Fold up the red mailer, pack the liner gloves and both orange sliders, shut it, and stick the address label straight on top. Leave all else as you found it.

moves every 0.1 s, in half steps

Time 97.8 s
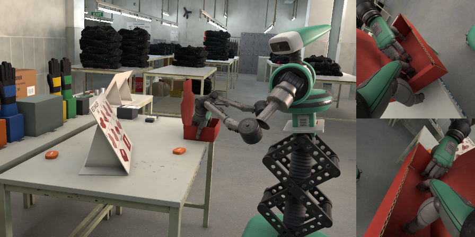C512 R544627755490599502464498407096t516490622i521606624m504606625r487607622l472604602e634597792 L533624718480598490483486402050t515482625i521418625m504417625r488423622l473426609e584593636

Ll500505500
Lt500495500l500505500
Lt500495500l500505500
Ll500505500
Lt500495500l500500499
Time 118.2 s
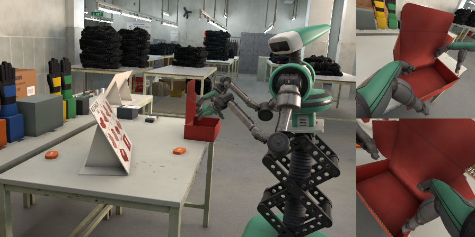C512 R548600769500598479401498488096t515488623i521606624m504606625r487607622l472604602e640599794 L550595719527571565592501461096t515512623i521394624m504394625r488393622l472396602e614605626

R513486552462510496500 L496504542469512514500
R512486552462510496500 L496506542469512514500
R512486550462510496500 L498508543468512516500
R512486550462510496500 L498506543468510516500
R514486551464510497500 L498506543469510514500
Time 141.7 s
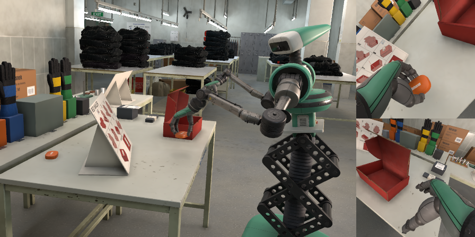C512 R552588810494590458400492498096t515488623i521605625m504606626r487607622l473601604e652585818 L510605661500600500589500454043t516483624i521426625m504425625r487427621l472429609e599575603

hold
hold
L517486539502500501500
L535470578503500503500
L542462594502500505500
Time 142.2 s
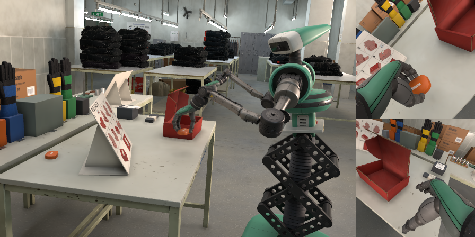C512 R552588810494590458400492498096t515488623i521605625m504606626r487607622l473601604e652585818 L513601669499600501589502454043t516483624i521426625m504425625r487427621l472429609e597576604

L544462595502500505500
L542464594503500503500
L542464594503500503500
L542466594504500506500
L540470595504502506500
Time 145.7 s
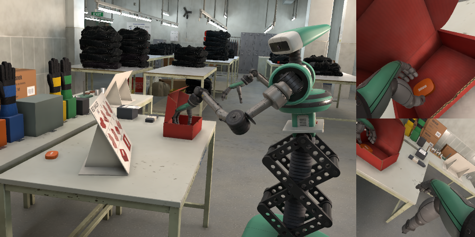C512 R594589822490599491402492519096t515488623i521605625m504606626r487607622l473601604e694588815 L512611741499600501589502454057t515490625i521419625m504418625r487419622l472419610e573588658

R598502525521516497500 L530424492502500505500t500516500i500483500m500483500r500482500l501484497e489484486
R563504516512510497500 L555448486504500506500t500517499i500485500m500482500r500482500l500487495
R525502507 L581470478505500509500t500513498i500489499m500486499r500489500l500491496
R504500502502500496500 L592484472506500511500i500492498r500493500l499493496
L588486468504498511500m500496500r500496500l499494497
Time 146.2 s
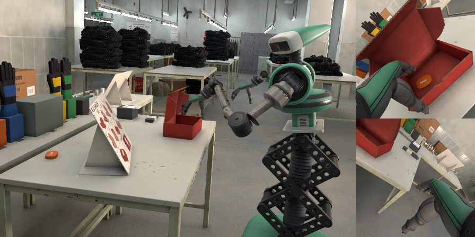C512 R608590826491600502404491525096t515488623i521605625m504606626r487607622l473601604e703592806 L526599738492600505588510454096t515510623i521398625m504396625r487397622l473400605e576590649

L555490442502496505500i500497499
L520496413500494500500
L501498397499492497500
L496498395499492497500e531474404
L496498395499492497500
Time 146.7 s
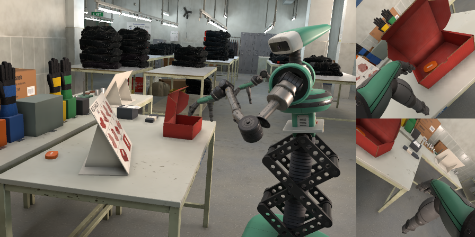C512 R608590826492600502404492525096t515488623i521605625m504606626r487607622l473601604e703591807 L535596715488599506590514459096t515512623i521394624m504393625r487393622l472396602e584588628

L498498395499490497500
L498498395499490497500
L498498395499490497500
L498496395499492497500
L498496398498492499500e578470441
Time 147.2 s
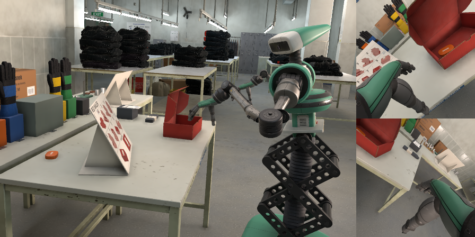C512 R608590826492600502404492525096t515488623i521605625m504606626r487607622l473601604e703591807 L535596690489599505593512466096t515512623i521394624m504393625r487393622l472396602e599574602

L500496399498492499500e586514471
L499498396499490497500
L497498393499490497500
L497498391496490498500
L499500392496490498500
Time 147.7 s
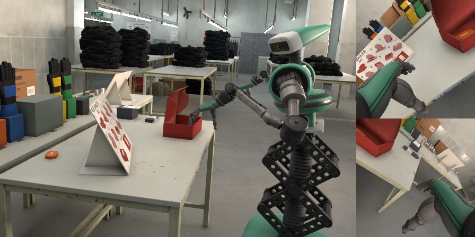C512 R608590826492600502404492525096t515488623i521605625m504606626r487607622l473601604e703591807 L534595660490599503596511474096t515512623i521394624m504393625r487393622l472396602e621582599

L498500394499490497500
L498500395499490497500
L499498403499492497500
L501498441
L501500478498498499500
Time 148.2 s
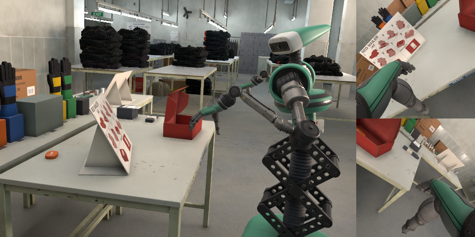C512 R608590826492600502404492525096t515488623i521605625m504606626r487607622l473601604e703591807 L534594636491600503598509481096t515512623i521394624m504393625r487393622l472396602e632586602

hold
hold
hold
hold
R503498499
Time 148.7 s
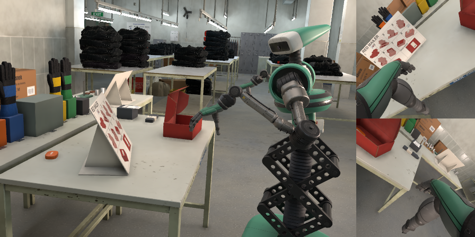C512 R608590826492600502404492525096t515488623i521605625m504606626r487607622l473601604e703591807 L534594635491600502598509481096t515512623i521394624m504393625r487393622l472396602e632586602

R504496500
hold
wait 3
B500501500
B499504500
B498508500
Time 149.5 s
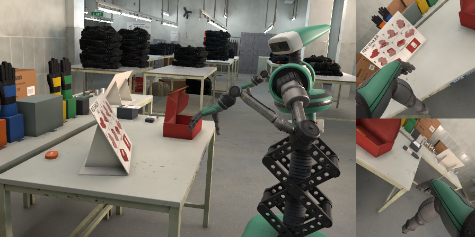C512 R609589826492600502404492525096t515488623i521605625m504606626r487607622l473601604e703591806 L534594635491600501598509481096t515512623i521394624m504393625r487393622l472396602e632586601

R499498497 B498512500
B497515500
B496518499
B495522499
B495526499
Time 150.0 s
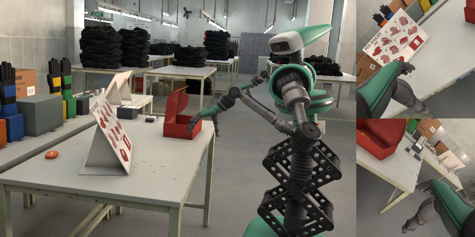C512 R607589817492600502404492526096t515488623i521605625m504606626r487607622l473601604e701591797 L532594626491600501598509481096t515512623i521394624m504393625r487393622l472396602e630586593

B494529500
B493532500
B493535500
B492538499
B492541499
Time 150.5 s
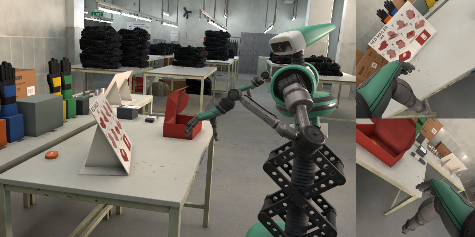C512 R604589799492600502404492526096t515488623i521605625m504606626r487607622l473601604e698591780 L528594609491600502598509481096t515512623i521394624m504393625r487393622l472396602e626586575

B491543499
B491546499
B490548499
B490550499
B489551499
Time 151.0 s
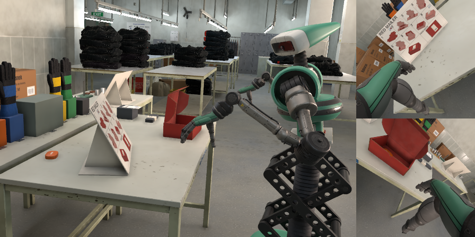C512 R599589775492600502404492526096t515488623i521605625m504606626r487607622l473601604e693591755 L523594584491600502598509480096t515512623i521394624m504393625r487393622l472396602e621586550

B489553499
B488555499
B488556499
B488557499
B489558499
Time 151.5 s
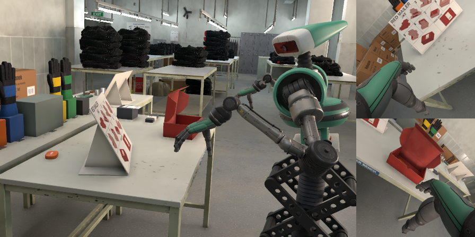C512 R594589745492600502404492526096t515488623i521605625m504606626r487607622l473601604e688591725 L517594555491600502598509480096t515512623i521394624m504393625r487393622l472396602e615586521

B488558499
B488558499
B488558499
B488558498
B488557498
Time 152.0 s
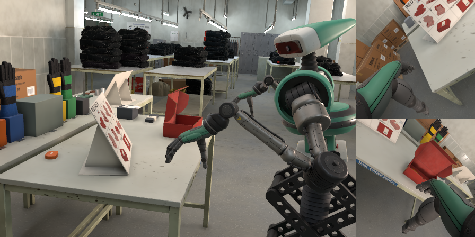C512 R588589714492600502404492527096t515488623i521605625m504606626r487607622l473601604e682591693 L510594524491600502597509479096t515512623i521394624m504393625r487393622l472396602e608586490

B488557499
B489556499
B489555499
B489553499
B489551499
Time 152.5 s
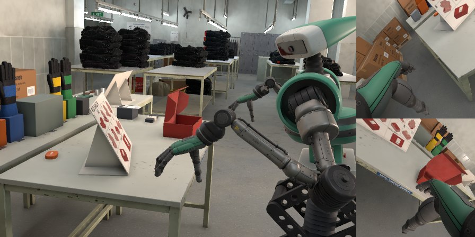C512 R582589684492600502404492527096t515488623i521605625m504606626r487607622l473601604e676591664 L503595495492600502597509479096t515512623i521394624m504393625r487393622l472396602e601586460

B490549499
B490547499
B491545499
B491543499
B492541500
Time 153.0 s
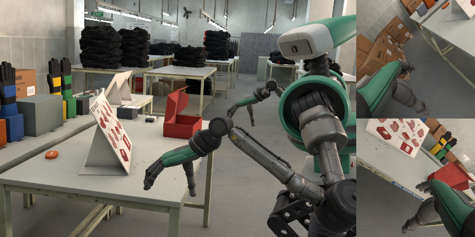C512 R577589660492600503404492528096t515488623i521605625m504606626r487607622l473601604e671591639 L498595471492600502597509479096t515512623i521394624m504393625r487393622l472396602e595586435

B492538500
B493535499
B493531499
B494528499
B495525500
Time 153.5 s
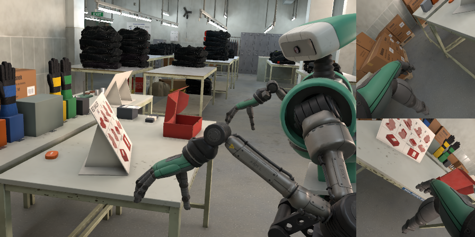C512 R574589642492600503404492528096t515488623i521605625m504606626r487607622l473601604e668591620 L494595453492600502597509478096t515512623i521394624m504393625r487393622l472396602e591586417

B496522500
B496518500
B497514499
B498511499
B498507500
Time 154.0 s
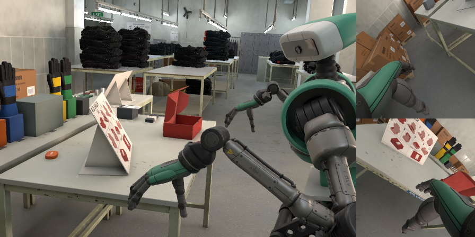C512 R572589633492600503404492528096t515488623i521605625m504606626r487607622l473601604e666591611 L492594444491600502597509478096t515512623i521394624m504393625r487393622l472396602e589586408

hold
B500502498
B501506494
B501511489
B502517483
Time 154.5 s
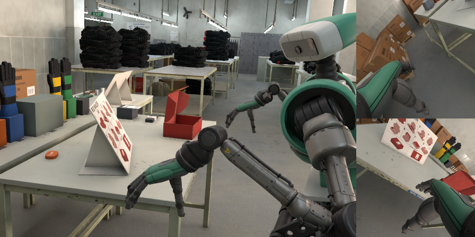C512 R573590632492600502405492529096t515488623i521605625m504606626r487607622l473601604e666591608 L490594444491600502597509477096t515512623i521394624m504393625r487393622l472396602e586586406

B502522477
B503527472
B504532468
B504536463
B505540458
